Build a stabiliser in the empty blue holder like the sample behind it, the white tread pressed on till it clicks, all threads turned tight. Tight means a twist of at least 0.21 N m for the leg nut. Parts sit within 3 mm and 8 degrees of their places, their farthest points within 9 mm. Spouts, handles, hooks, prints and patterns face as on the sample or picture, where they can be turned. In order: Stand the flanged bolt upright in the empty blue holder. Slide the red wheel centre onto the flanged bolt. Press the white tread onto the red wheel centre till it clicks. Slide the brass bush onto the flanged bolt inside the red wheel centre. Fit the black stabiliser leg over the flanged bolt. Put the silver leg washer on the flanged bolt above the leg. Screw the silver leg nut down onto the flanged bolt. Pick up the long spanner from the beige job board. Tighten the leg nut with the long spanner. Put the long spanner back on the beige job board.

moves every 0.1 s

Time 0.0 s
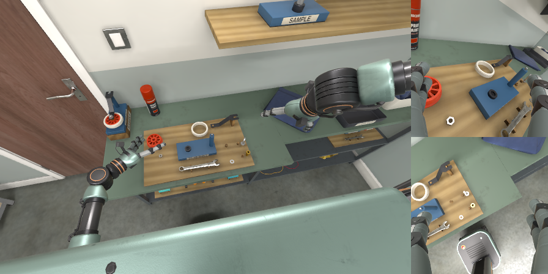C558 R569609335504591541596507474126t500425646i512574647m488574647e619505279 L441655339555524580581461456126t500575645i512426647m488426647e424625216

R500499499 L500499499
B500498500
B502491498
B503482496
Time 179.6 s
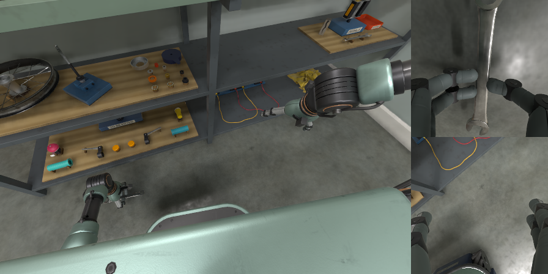C558 R569609335504591541596507474126t500425646i512574647m488574647e619504280 L397719295500600500522500402011t500517630i512490631m488490631e420624228

L501489495500515500500
L501487494500518500500
L501485494500522500500
L502483493500526500500
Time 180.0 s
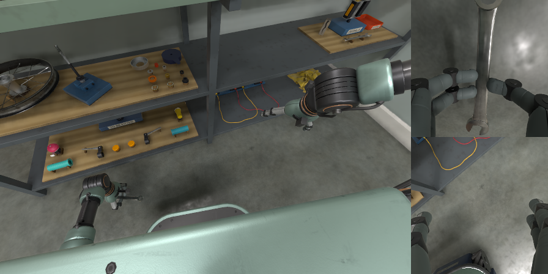C558 R569609335504591541596507474126t500425646i512574647m488574647e619504280 L398714292500600500494500400011t500517630i512490631m488490631e419623223

L502480492500529500500
L501480491500529500500
L501479491500530500500
L502479492500531500500
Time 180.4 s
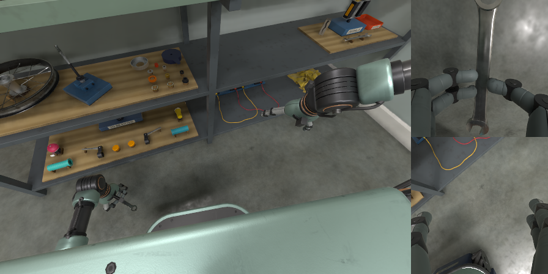C558 R569609335504591541596507474126t500425646i512574647m488574647e618504280 L398705289500600500452500412011t500517630i512490631m488490631e417622216

L502479492500531500500
L502479491500531500500
L501480491500530500500
L502480491500530500500
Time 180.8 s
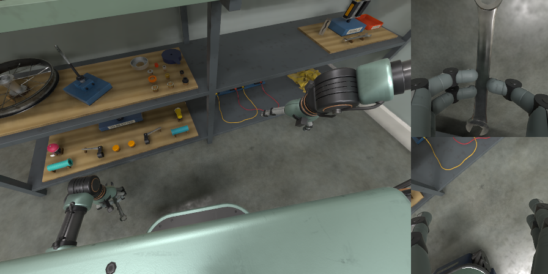C558 R569609335504591541596507474126t500425646i512574647m488574647e618504280 L399697285500600500418500443011t500517630i512490631m488490631e413620209

L501479491500531500500
L502479491500531500500
L501480492500530500500
L502479491499531500500
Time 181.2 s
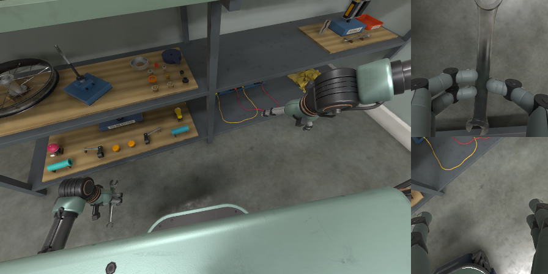C558 R569609335504591541596507474126t500425646i512574647m488574647e618504280 L400688281500600500401500485011t500517630i512490631m488490631e408616204

L502479492500530500500
L502479491500531500500
L501479491500531500500
L501480491500530500500
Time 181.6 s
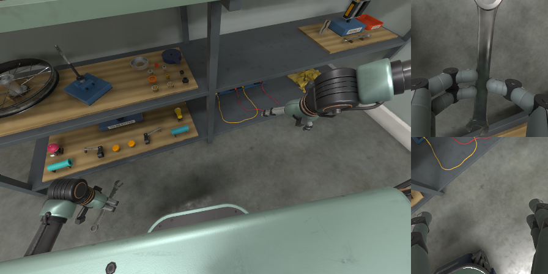C558 R569609335504591541596507474126t500425646i512574647m488574647e618504280 L401679278500600500405500530011t500517630i512490631m488490631e402612199

L501481492500529500500
L502482492500526500500
L501484493500523500500
L501486495500520500500
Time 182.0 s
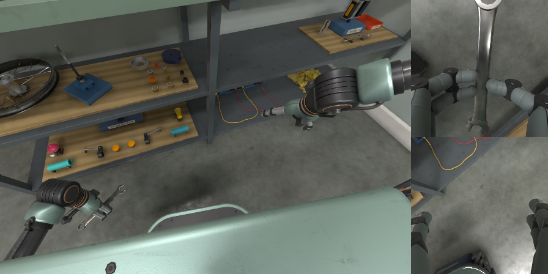C558 R569609335504591541596507474126t500425646i512574647m488574647e618504280 L401673275500600500421500562011t500517630i512490631m488490631e395605196

L501489496500516500500
L501491496500512500500
L500494497500508500500
L500496498500505500500
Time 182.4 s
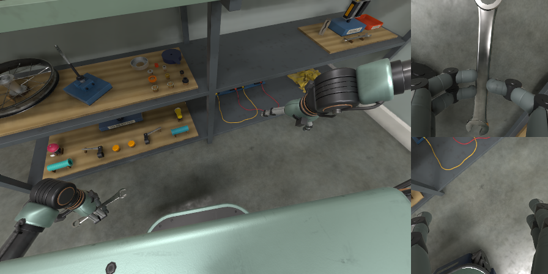C558 R569609335504591541596507474126t500425646i512574647m488574647e618504280 L402669273500600500437500578011t500517630i512490631m488490631e391601195

hold
hold
hold
R501498499 L500498500
R501496499 L500496500
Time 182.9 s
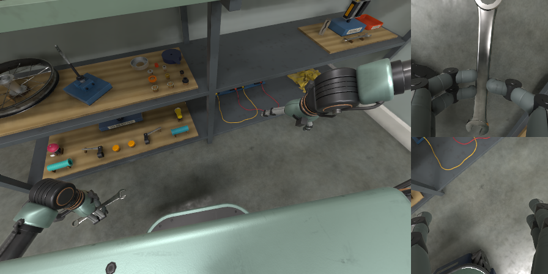C558 R569609335504591541596507474126t500425646i512574647m488574647e619505280 L402668273500600500439500579011t500517630i512490631m488490631e390600195

R500493499e499493501 L500492500e500494500
R500490500e497486503 L500489500e502490500
R500486500e498485502 L500486500e502487500
R500484499e500484500 L500483499e500484500
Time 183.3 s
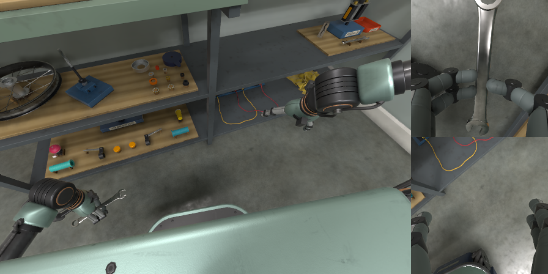C558 R569609335504591541596507474126t500425646i512574647m488574647e619505280 L401668273500600500439500579011t500517630i512490631m488490631e390600195

R500480499e500481500 L500480499e500481500
R501477500e501479499 L500477500e499478500
R501474500e501478497 L500474500e497475501
R500474499e502478497 L500473500e495474501
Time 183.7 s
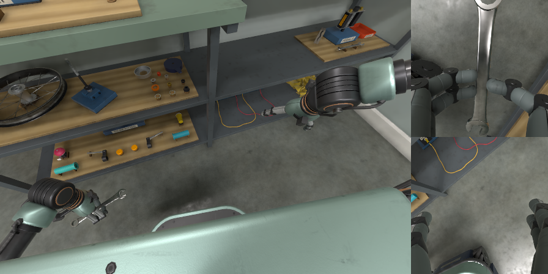C558 R569608336504591541596507474126t500425646i512574647m488574647e619505279 L401667273500600500439500579011t500517630i512490631m488490631e389599195

R500475499e501479498 L500475499t500493496e497476501
R500477499e500479499 L500477499e499478500
R500478500e500478500 L500478500e500479500
R500479500e499479501 L500478500e500480500
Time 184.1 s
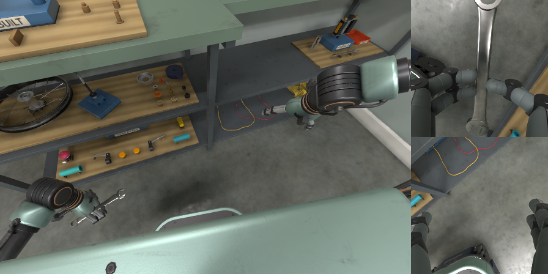C558 R569607335504591541596507474126t500425646i512574647m488574647e620504279 L401666273500600500439500579011t500517630i512490631m488489631e388598195

R500479500e500480500 L500479500e500480500
R500479499e500480500 L500479500e500480500
R500480499e500480501 L500480499e501481500
R501480499e500480500 L500479499e500480500
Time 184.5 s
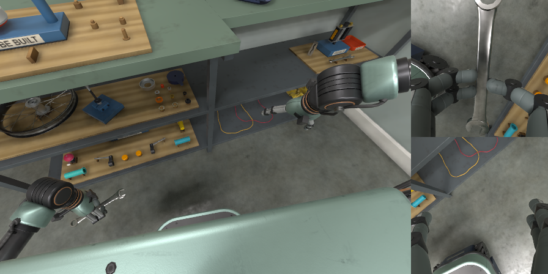C558 R569607335504591541596507474126t500425646i512574647m488574647e620504279 L401666273500600500439500579011t500517630i512490631m488489631e388598195

R501479500e500480500 L500479500e500480500
R500480500e500480501 L500479500e501481500
R500478499e500478500 L500477500e500479500
R500477499e500478500 L500477499e500478500
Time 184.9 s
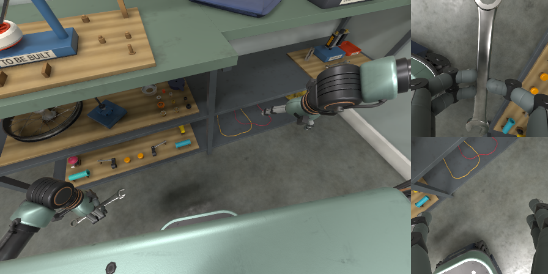C558 R569607335504591541596507474126t500425646i512574647m488574647e620505279 L401666273500600500439500579011t500517630i512490631m488489631e388599195

R500477499e500479499 L500477499e499478500
R500478499e500479500 L500478499e500479500
R500479499e499479501 L500479500e501480500
R501478500e500478500 L500478500e500479501
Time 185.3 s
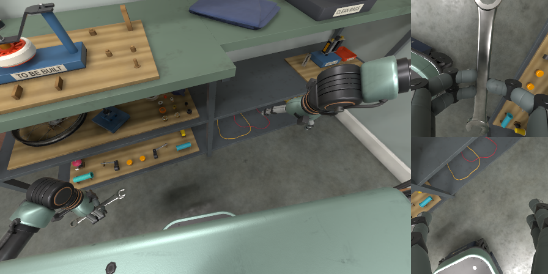C558 R569607335504591541596507474126t500425646i512574647m488574647e620505279 L401666273500600500439500579011t500517630i512490631m488489631e388598195

R501478500e500479500 L500477500e500479501
R500478499e500478501 L500478499e501479500
R500478499e499478501 L501478499e500479500
R500478499e499479500 L501478499e500479500
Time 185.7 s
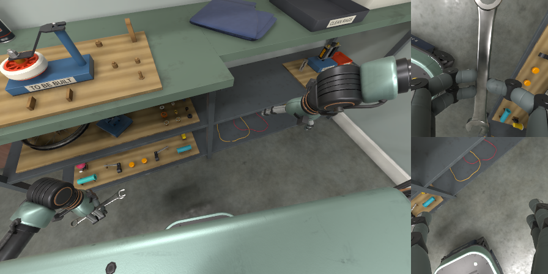C558 R569607335504591541596507474126t500425646i512574647m488574647e620504279 L401667273500600500439500579011t500517630i512490631m488489631e388599195

R500479499e500479500 L500478500e500480501
R500479499e500480500 L500478500e499480501
R501479500e500480500 L500479500e499480501
R501480500e500480501 L500480499e501481500
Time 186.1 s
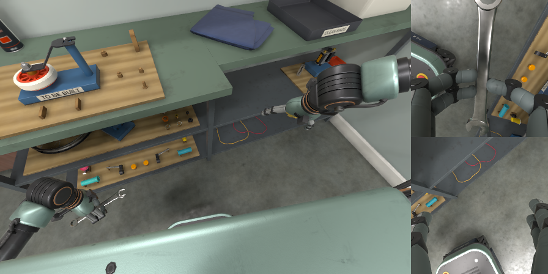C558 R569607335504591541596507474126t500425646i512574647m488574647e620504278 L402666273500600500439500579011t500517630i512490631m488489631e388598195

R500480499e500480501 L500480499e501480500
R500478499e500479500 L500478499e500479500
R500478499e500478500 L500478499e500479500
R500478499e500479500 L500477500e499479501
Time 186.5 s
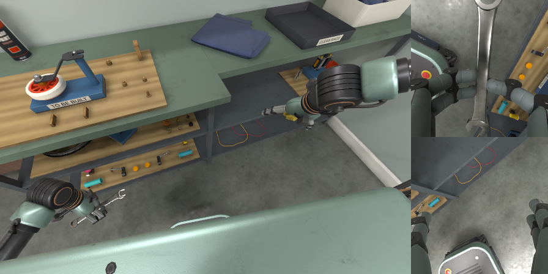C558 R569607335504591541596507474126t500425646i512574647m488574647e620505279 L401667273500600500439500579011t500517630i512490631m488489631e388598195

R500479499e500479500 L500478500e500480501
R501478499e500479500 L500478500e500479500
R501478499e500479500 L500478499e500479500
R500478499e499479500 L500478499e500479500
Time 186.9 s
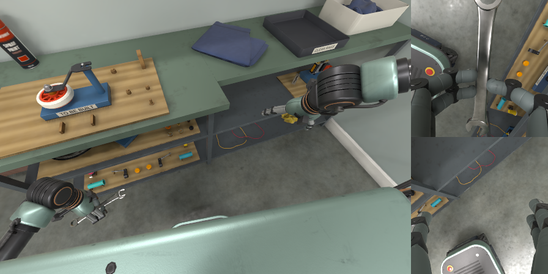C558 R569607335504591541596507474126t500425646i512574647m488574647e620504278 L401666273500600500439500579011t500517630i512490631m488489631e388597195

R500478499e499478500 L501477499e500479500
R500479499e499479501 L500479499e501480500
R501481499e499479502 L500481499e502481500
R501483499e498479504 L500483500e505484500
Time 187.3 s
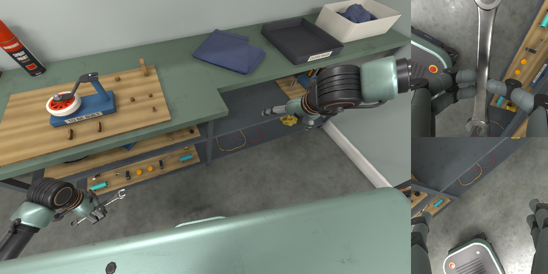C558 R569607335504591541596507474126t500425646i512574647m488574647e620505279 L401667273500600500439500579011t500517630i512490631m488489631e389599195

R500486500e497481504 L501485500e505487500
R500489500e498487503 L500488499e502490500
R500492499e500492500 L500491499e501492500
R500495499
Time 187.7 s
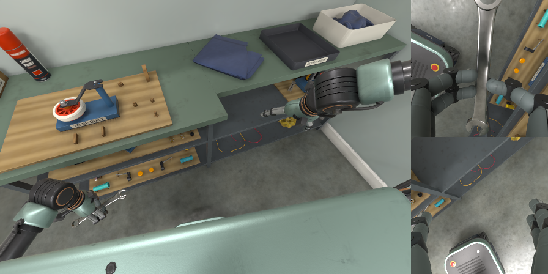C558 R569609335504591541596507474126t500425646i512574647m488574647e619505280 L401668273500600500439500579011t500517630i512490631m488489631e390600195

hold
hold
hold
hold
R501497498 L500497499
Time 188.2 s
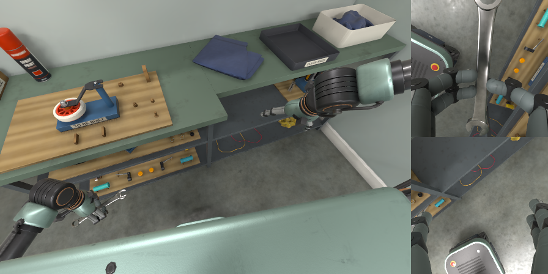C558 R569609336504591541596507474126t500425646i512574647m488574647e619504280 L401668273500600500439500579011t500517630i512490631m488489631e390600195

R501494499e502497499 L500493499e500495501
R500490499e499489501 L501489500e501491501
R500485499e498484502 L500485500e501486501
R500481499e500481500 L500481499e500482500
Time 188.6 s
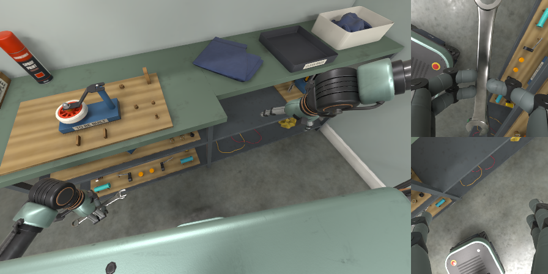C558 R569609335504591541596507474126t500425646i512574647m488574647e619504280 L401668273500600500439500579011t500517630i512490631m488489631e390600195

R501476499e501479498 L500476499e498477501
R501473499e502479496 L500473499e495474501
R500474499e502478497 L500473499e495474501
R500478499e500479500 L500477499e499479501
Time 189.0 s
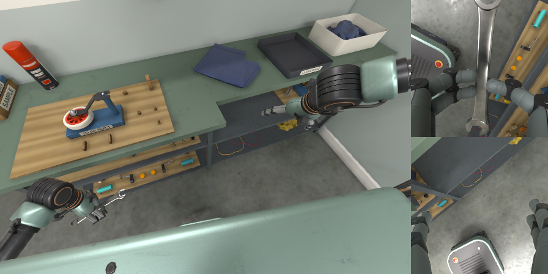C558 R569607335504591541596507474126t500425646i512574647m488574647e620505279 L401667273500600500439500579011t500517630i512490631m488489631e388598195

R500477499e500478499 L500477500e499479501
R501478499e500479500 L500478500e500480501
R501479499e500480500 L500479499e500480500
R500479499e499479501 L500479499e501480500
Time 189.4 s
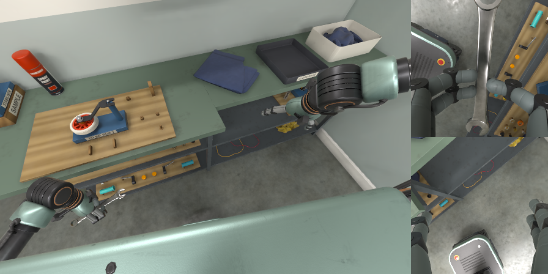C558 R569607335504591541596507474126t500425646i512574647m488574647e620503278 L401666273500600500439500579011t500517630i512490631m488489631e388597195

R500479499e500479500 L501478499e500480500
R500479499e500480500 L501478499e500480500
R501479499e500480501 L500479499e500480500
R501478499e500478500 L500478499e500479501
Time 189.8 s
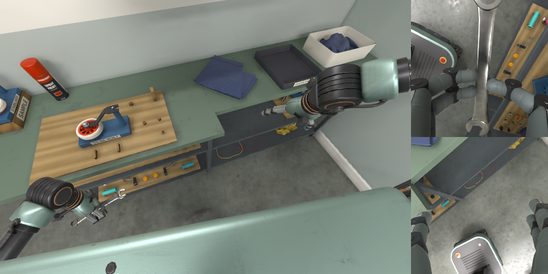C558 R569607335504591541596507474126t500425646i512574647m488574647e620505278 L402666273500600500439500579011t500517630i512490631m488489631e388598195

R500479499e499479501 L500479499e501480500
R500478499e499478500 L500478500e500479501
R500480499e499479501 L500479500e501480501
R500479499e500479500 L500478499e500480501
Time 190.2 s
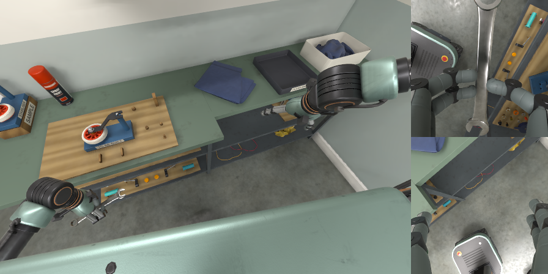C558 R569607335504591541596507474126t500425646i512574647m488574647e620503279 L401666273500600500439500579011t500517630i512490631m488489631e388597195

R501478499e500480500 L500478499e500479500
R501477499e500479499 L500477499e499478500
R501478499e500478500 L500478499e500479500
R500479499e499479501 L501479499e501480500
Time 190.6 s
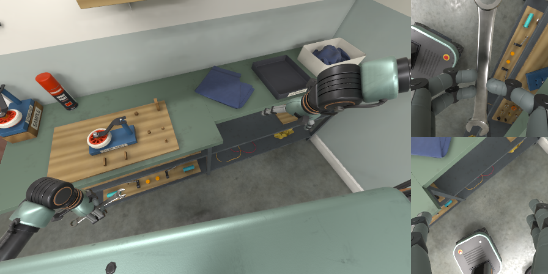C558 R569607335504591541596507474126t500425646i512574647m488574647e620505278 L401666273500600500439500579011t500517630i512490631m488489631e388598195

R500480499e499480501 L501480499e501481500
R500480498e499480501 L500480499e500481500
R500479498e500480500 L500479499e500480501
R501481499e499480501 L500480499e501481500
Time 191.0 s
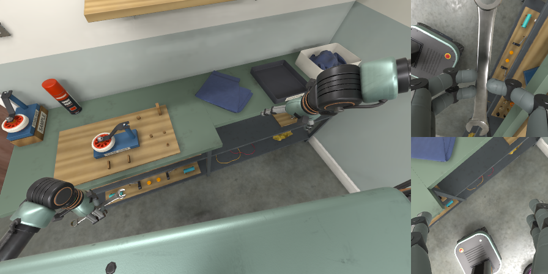C558 R569607335504591541596507474126t500425646i512574647m488574647e620504278 L401667273500600500439500579011t500517630i512490631m488489631e389599195

R501484499e498480504 L500483499e505485500
R501488499e497483505 L500488499e506489500
R500493499e498491503 L501493499
R500498499
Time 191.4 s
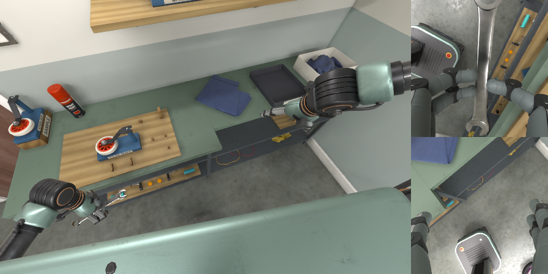C558 R569609335504591541596507474126t500425646i512574647m488574647e619505280 L401669273500600500439500579011t500517630i512490631m488489631e390600195

hold
hold
hold
L500494505500501500500
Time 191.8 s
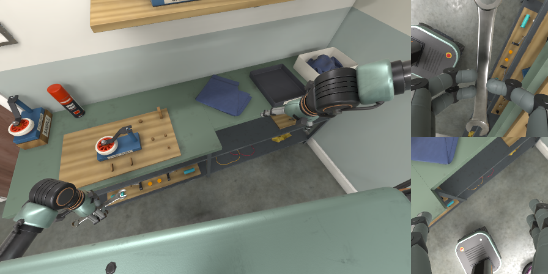C558 R569609335504591541596507474126t500425646i512574647m488574647e619504280 L402668273500600500439500579011t500517630i512490631m488489631e390600195

L500490512
L501490522500503500500
L502493530499504500500
L502496539499506500500
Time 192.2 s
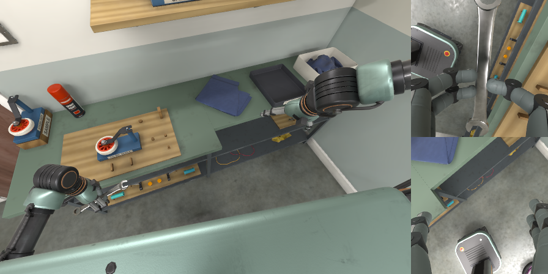C558 R569609336504591541596507474126t500425646i512574647m488574647e619504280 L402665282500600499442501582011t500517630i512490631m488489631e396609203

R501499499 L503498543499507500500
L504499545499507499500
L503500544499507500500
L502502543500506500500
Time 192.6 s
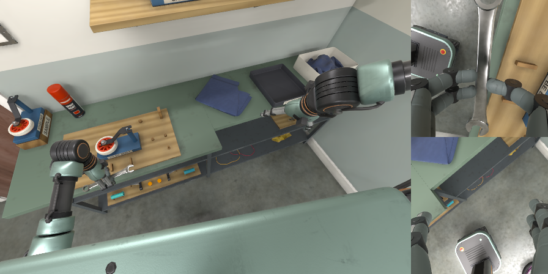C558 R569609335504591541596507474126t500425646i512574647m488574647e619505279 L403665303501600497452503588011t500517630i512490631m488489631e410620224

L502503542500506500500
L502505537500506500500
L502506529500504500500
L501507520500502500500
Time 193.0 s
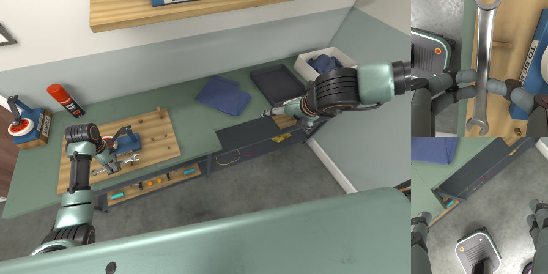C558 R569609335504591541596507474126t500425646i512574647m488574647e619505279 L404668318502600496459505591011t500517630i512490631m488489631e418621241

L500507512
L500504504501501501500
hold
L500499498501500500500
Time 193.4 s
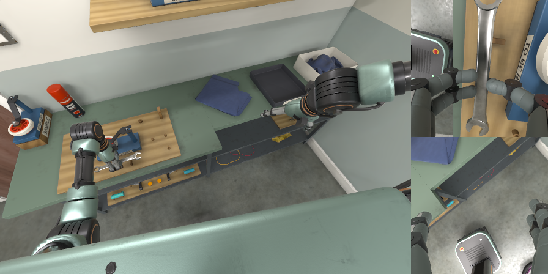C558 R569609335504591541596507474126t500425646i512574647m488574647e619505279 L404670320501600496460504591011t500517630i512490632m488489631e420620245

hold
hold
L499506500
L498514500
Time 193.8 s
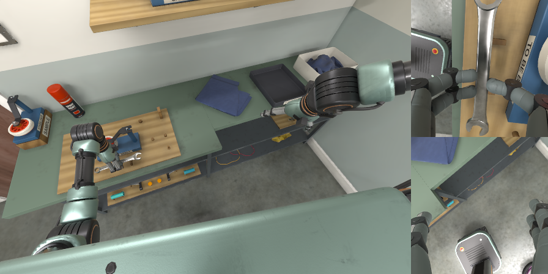C558 R569609335504591541596507474126t500425646i512574647m488574647e619505279 L403672320501600496459504591011t500517630i512490632m488489631e420621245

L499517500500501500500
L499515499
L500510499500500500500
L500506499
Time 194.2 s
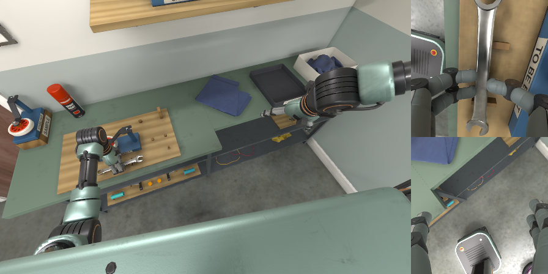C558 R569609335504591541596507474126t500425646i512574647m488574647e619505279 L403679320501600496460504592011t500517630i512490632m488489631e421621245

L500502499
hold
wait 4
L501499498
hold
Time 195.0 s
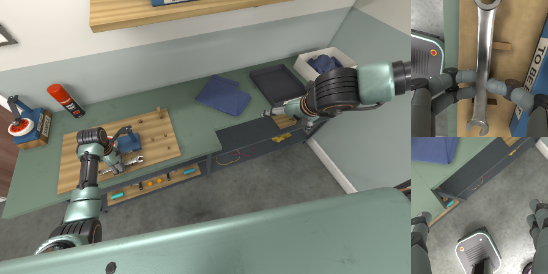C558 R569609335504591541596507474126t500425646i512574647m488574647e619505279 L403679320501600496460504592011t500517630i512490632m488489631e421621245

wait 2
Lt500497498i500503498m500503498
Lt500499500i500501500m500501500
Lt500502500i500498500m500498500
Lt500503500i500497500m500497500
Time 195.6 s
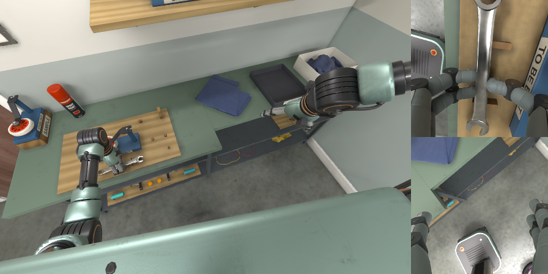C558 R569609335504591541596507474126t500425646i512574647m488574647e619505279 L403679320501600496460504592011t500518630i512489632m488489631e421621245

Lt500504500i500495500m500495500
Lt500507500i500490500m500490500
Lt500503499i500492499
Lm500495499
